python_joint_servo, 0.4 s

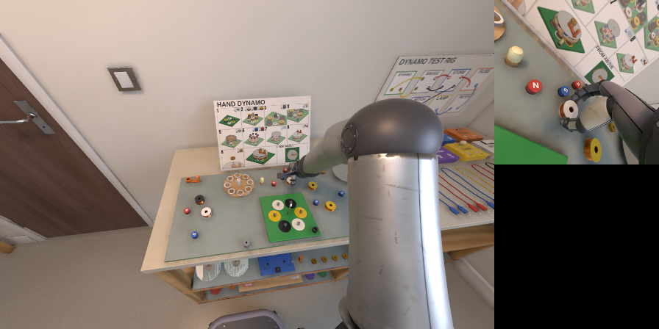R joints 139 7 -11 104 -46 4 46, 554 -250 28, 0 0 -100, 98 -18 0, 35, tips 13 16 104, 20 64 105, 5 64 105, -8 34 55. Torso joints 667. Base. Camera 133 -12 544, 72 -9 -69, -13 -99 0
arm.servo_j([2.426, 0.114, -0.186, 1.821, -0.807, 0.068, 0.804])
arm.gripper.move(0.035)
arm.move_thumb(0.013, 0.016, 0.104)
arm.move_index(0.020, 0.064, 0.105)
arm.move_middle(0.005, 0.064, 0.105)
arm.move_ring(-0.008, 0.034, 0.055)
torso.move(0.667)
base.move(0.000, 0.000, 0.000)

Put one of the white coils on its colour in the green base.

arm.servo_j([2.419, 0.110, -0.190, 1.820, -0.803, 0.076, 0.805])
arm.gripper.move(0.028)
arm.move_index(0.020, 0.056, 0.105)
arm.move_middle(0.005, 0.058, 0.105)
arm.move_ring(-0.008, 0.033, 0.056)
